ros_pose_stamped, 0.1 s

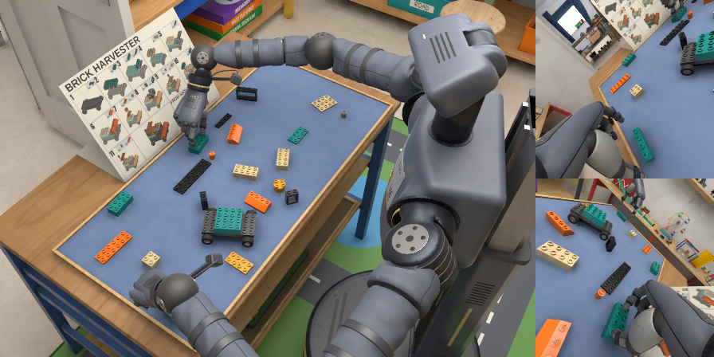R 652 -214 784, 0 0 -100, 15 99 0, 21, tips 15 23 124, 15 73 125, 6 45 64, -10 42 56, -22 41 51. L 548 297 809, 0 0 -100, -87 50 0, 56, tips 15 2 125, 15 -95 126, 6 -44 74, -10 -40 66, -21 -39 59. Base. Camera 191 772 1859, 17 -63 -76, -97 -25 0
right_pose: {position: {x: 0.6522, y: -0.2136, z: 0.7836}, orientation: {x: -0.077, y: -0.997, z: 0.000, w: 0.001}}
right_gripper: {position: 0.0211}
right_thumb: {thumb_x: 0.0149, thumb_y: 0.0229, thumb_z: 0.1240}
right_index: {index_x: 0.0152, index_y: 0.0731, index_z: 0.1250}
right_middle: {middle_x: 0.0060, middle_y: 0.0448, middle_z: 0.0635}
right_ring: {ring_x: -0.0102, ring_y: 0.0418, ring_z: 0.0564}
right_little: {little_x: -0.0218, little_y: 0.0414, little_z: 0.0510}
left_pose: {position: {x: 0.5475, y: 0.2969, z: 0.8092}, orientation: {x: -0.501, y: 0.865, z: -0.001, w: 0.001}}
left_gripper: {position: 0.0563}
left_thumb: {thumb_x: 0.0150, thumb_y: 0.0021, thumb_z: 0.1247}
left_index: {index_x: 0.0150, index_y: -0.0950, index_z: 0.1258}
left_middle: {middle_x: 0.0061, middle_y: -0.0436, middle_z: 0.0743}
left_ring: {ring_x: -0.0096, ring_y: -0.0399, ring_z: 0.0659}
left_little: {little_x: -0.0213, little_y: -0.0392, little_z: 0.0594}
base: {forward: 0.0000, left: 0.0000, turn_left: 0.000}

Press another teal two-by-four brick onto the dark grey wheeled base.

right_pose: {position: {x: 0.6526, y: -0.2146, z: 0.7845}, orientation: {x: -0.077, y: -0.997, z: 0.001, w: 0.001}}
right_gripper: {position: 0.0056}
right_thumb: {thumb_x: 0.0158, thumb_y: 0.0313, thumb_z: 0.1223}
right_index: {index_x: 0.0164, index_y: 0.0633, index_z: 0.1231}
right_middle: {middle_x: 0.0060, middle_y: 0.0449, middle_z: 0.0634}
right_ring: {ring_x: -0.0101, ring_y: 0.0437, ring_z: 0.0554}
right_little: {little_x: -0.0214, little_y: 0.0414, little_z: 0.0508}
left_pose: {position: {x: 0.5475, y: 0.2964, z: 0.8091}, orientation: {x: -0.501, y: 0.866, z: -0.001, w: 0.001}}
left_gripper: {position: 0.0562}
left_thumb: {thumb_x: 0.0151, thumb_y: 0.0020, thumb_z: 0.1247}
left_index: {index_x: 0.0150, index_y: -0.0952, index_z: 0.1258}
left_middle: {middle_x: 0.0061, middle_y: -0.0436, middle_z: 0.0742}
left_ring: {ring_x: -0.0099, ring_y: -0.0403, ring_z: 0.0655}
left_little: {little_x: -0.0211, little_y: -0.0392, little_z: 0.0594}
